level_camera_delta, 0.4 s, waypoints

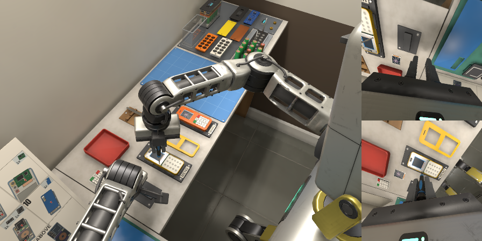R -43 651 404, 0 100 0, 99 0 12, 16. L -118 698 274, -10 98 18, -47 11 -87, 20. Base. Camera 759, 2 79 61, 100 -3 0

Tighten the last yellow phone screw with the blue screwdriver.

R503503500500596499484 L500500500 B500500500
